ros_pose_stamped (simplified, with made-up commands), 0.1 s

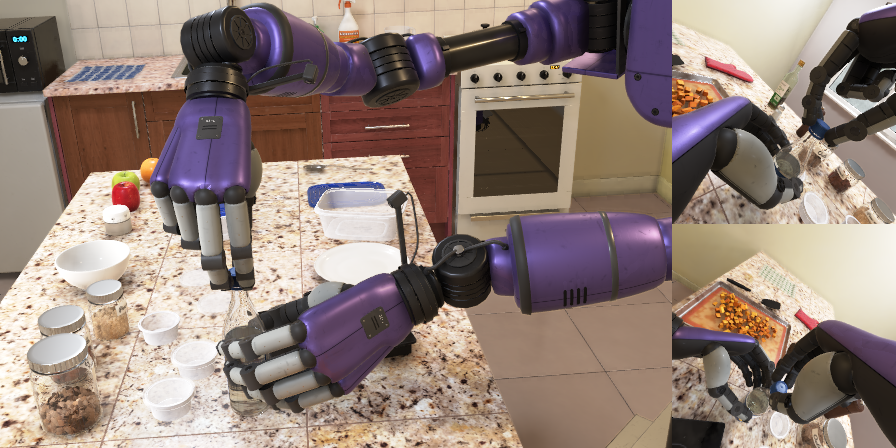R 1024 -390 244, -1 0 -100, 76 65 -1, 19, tips 26 59 217, 42 103 219, 11 105 219, -18 75 98, -39 74 89. L 1023 -384 126, 33 -87 -37, -94 -35 1, 58, tips 27 -40 218, 37 -124 219, 7 -124 219, -22 -119 213, -48 -123 191. Camera 1606 408 740, -64 -65 -41, -70 71 -4
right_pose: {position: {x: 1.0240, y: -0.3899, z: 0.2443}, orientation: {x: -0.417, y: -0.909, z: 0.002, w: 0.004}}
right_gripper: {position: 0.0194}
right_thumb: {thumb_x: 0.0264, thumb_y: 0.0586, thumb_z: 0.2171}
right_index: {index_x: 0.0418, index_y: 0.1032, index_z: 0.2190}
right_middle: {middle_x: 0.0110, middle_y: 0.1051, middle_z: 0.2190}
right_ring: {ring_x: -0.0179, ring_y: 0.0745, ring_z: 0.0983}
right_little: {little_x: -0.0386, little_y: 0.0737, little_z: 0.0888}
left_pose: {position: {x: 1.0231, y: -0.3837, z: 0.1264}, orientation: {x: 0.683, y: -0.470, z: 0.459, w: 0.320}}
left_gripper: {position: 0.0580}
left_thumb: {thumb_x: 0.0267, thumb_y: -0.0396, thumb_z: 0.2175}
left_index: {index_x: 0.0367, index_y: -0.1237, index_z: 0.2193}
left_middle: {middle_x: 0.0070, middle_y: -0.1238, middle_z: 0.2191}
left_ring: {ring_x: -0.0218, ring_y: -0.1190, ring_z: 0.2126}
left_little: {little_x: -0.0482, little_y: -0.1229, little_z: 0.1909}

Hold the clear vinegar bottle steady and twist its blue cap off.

right_pose: {position: {x: 1.0252, y: -0.3900, z: 0.2448}, orientation: {x: -0.418, y: -0.908, z: 0.003, w: 0.004}}
right_gripper: {position: 0.0048}
right_thumb: {thumb_x: 0.0272, thumb_y: 0.0876, thumb_z: 0.2071}
right_index: {index_x: 0.0389, index_y: 0.0892, index_z: 0.2143}
right_middle: {middle_x: 0.0104, middle_y: 0.0912, middle_z: 0.2129}
right_ring: {ring_x: -0.0184, ring_y: 0.0751, ring_z: 0.0981}
right_little: {little_x: -0.0376, little_y: 0.0736, little_z: 0.0886}
left_pose: {position: {x: 1.0237, y: -0.3826, z: 0.1221}, orientation: {x: 0.685, y: -0.470, z: 0.457, w: 0.318}}
left_gripper: {position: 0.0430}
left_thumb: {thumb_x: 0.0239, thumb_y: -0.0706, thumb_z: 0.2096}
left_index: {index_x: 0.0360, index_y: -0.1065, index_z: 0.2154}
left_middle: {middle_x: 0.0071, middle_y: -0.1158, middle_z: 0.2170}
left_ring: {ring_x: -0.0216, ring_y: -0.1162, ring_z: 0.2119}
left_little: {little_x: -0.0481, little_y: -0.1234, little_z: 0.1909}
